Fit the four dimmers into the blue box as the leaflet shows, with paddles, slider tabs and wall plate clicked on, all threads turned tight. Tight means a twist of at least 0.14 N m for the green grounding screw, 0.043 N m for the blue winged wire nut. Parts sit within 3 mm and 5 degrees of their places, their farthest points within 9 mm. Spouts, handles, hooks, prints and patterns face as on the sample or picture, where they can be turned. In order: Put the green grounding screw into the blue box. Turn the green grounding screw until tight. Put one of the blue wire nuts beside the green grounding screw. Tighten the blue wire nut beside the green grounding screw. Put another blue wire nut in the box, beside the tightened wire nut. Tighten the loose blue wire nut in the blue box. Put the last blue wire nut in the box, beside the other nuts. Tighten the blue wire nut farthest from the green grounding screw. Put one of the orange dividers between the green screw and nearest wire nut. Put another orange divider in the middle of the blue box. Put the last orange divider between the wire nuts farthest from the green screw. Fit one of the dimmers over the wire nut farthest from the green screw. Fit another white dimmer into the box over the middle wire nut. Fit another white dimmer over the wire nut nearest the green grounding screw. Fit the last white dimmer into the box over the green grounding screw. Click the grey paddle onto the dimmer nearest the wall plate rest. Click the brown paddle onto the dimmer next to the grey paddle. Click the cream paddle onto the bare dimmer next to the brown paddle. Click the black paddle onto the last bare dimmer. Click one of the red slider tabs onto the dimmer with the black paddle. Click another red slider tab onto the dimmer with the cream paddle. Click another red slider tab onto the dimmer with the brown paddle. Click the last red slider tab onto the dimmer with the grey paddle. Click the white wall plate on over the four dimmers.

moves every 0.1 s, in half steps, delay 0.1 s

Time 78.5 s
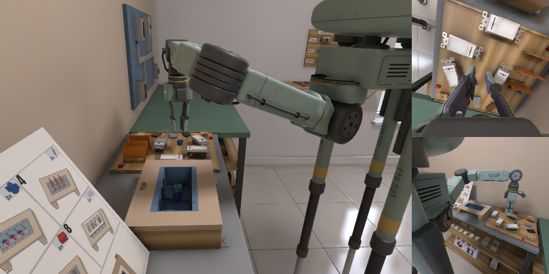C521 R479574467500600500413500450019e505517381

R492538575501452501500e468526565
R495538538501476501500
R499530510
R497518500
R499508499
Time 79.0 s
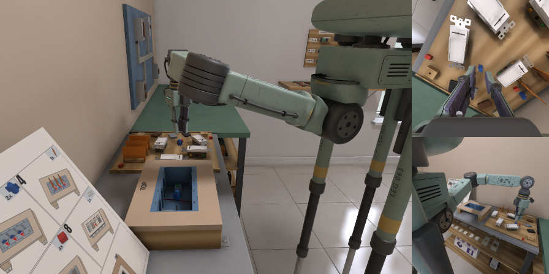C521 R478581478500600500426500432019e501521390

hold
hold
hold
hold
R500510500500486500500
R499520499500472500500
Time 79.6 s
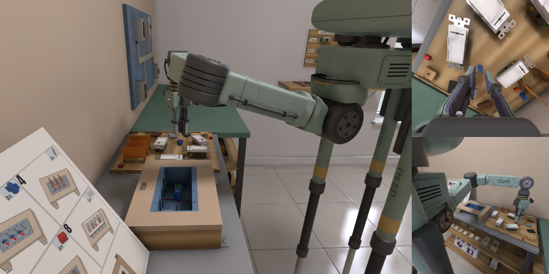C521 R478582478500600500428500430019e501521390

R499530499500470500500
R499532499500480500500
R500530500
R500522500
R500512500
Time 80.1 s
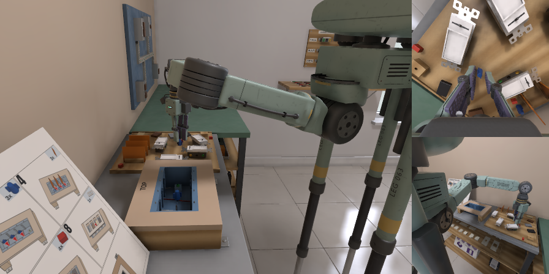C521 R478589477500600500440500420019e500524390

hold
hold
R501498501500500500489
hold
R500500500
hold
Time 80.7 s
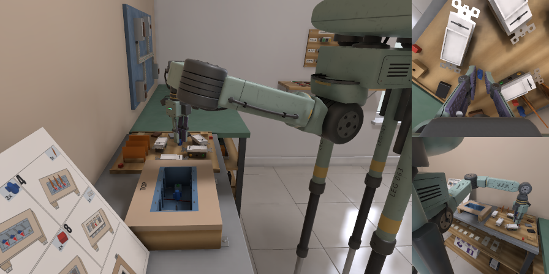C521 R478590478500600500440500420011e500524390

hold
hold
R500500500500500500497
hold
hold
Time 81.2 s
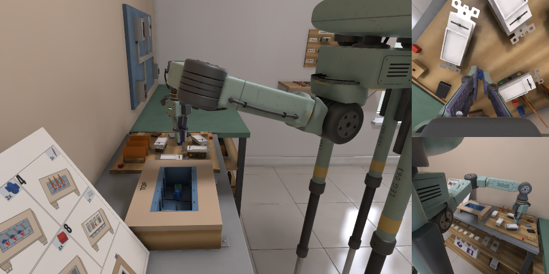C521 R478590477500600500440500420009e500524390

hold
hold
R501482499500498500500
R501464493500496500500
R502452467500488500500
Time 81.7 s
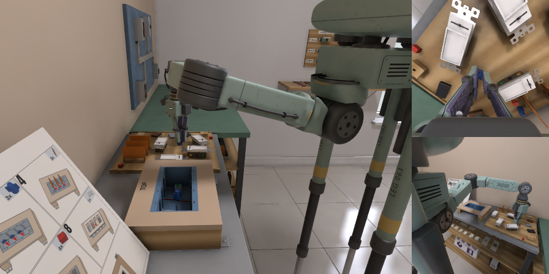C521 R478588477500600500440500420008e501522389

R505450436500480500500
R506452404500470500500
R509456384500464500500e549494399
R512464373499460499500e553514391
R512470373499460499500e562510397
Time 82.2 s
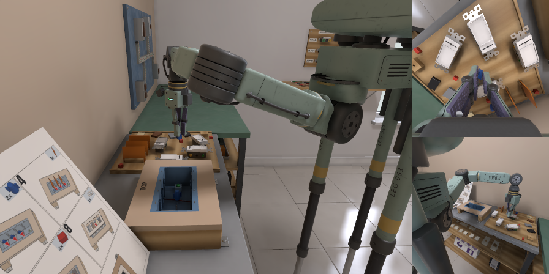C521 R480576456499600501460500408008e511519368

R511472371499458499500
R512474367499456499500
R511476366499456499500
R511480366499456499500
R511484366499456499500
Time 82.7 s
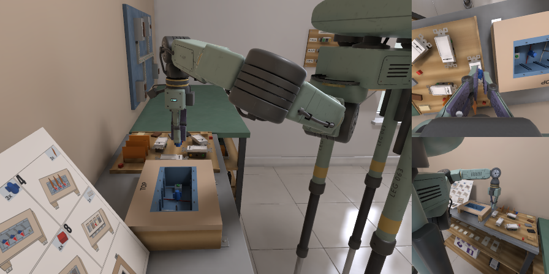C521 R482569423499600501497500400008e533517345

R512486364499456499500e595506437
R512492367499460499500
R511498371499462499500
R509508384499468499500
R506516401500476500500
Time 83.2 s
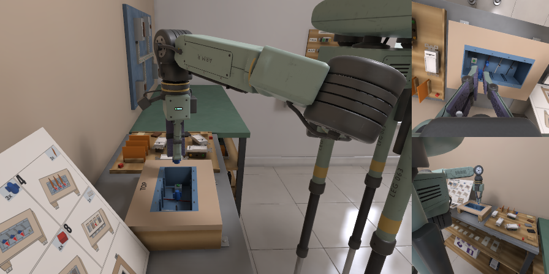C521 R486567389500600500533500406008e557519332

R505526436500486500500e543504486
R503532472e523498494
R500524494497500500500e504500499
R499514499e497502500
hold
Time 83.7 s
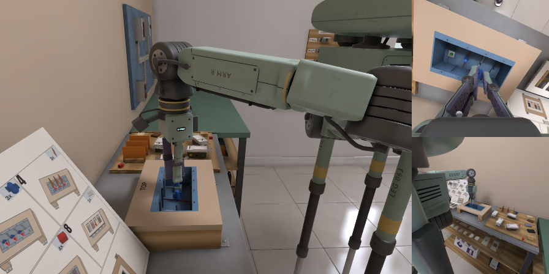C521 R486573378500600500541500409008e562520329

hold
hold
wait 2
R501516501
R501534501
R501554501
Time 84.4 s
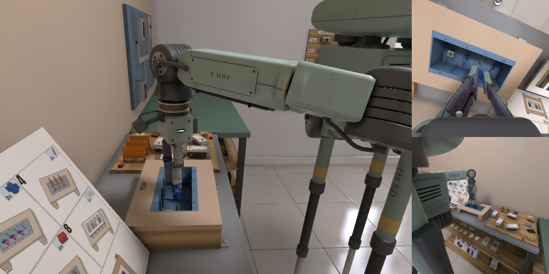C521 R486574378500600500540500409008e562520329

R500562500
R500554500
R500534500
R500516500
R500506500
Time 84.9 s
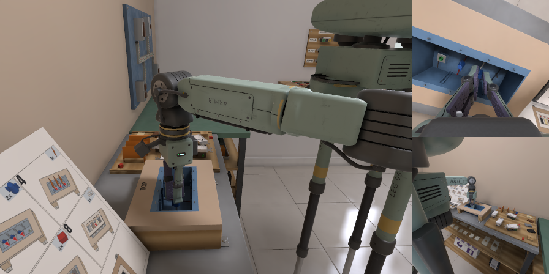C521 R487586378500600500541500409008e562526328

hold
hold
R500504500
R500508500
hold
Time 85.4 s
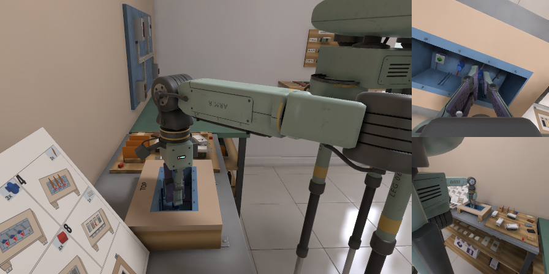C521 R487588378500600500541500409008e562527328

R500502500500508500500
R500502500500550500500
R500502500500594500500
R499502501500620500500
R499502501500630500500
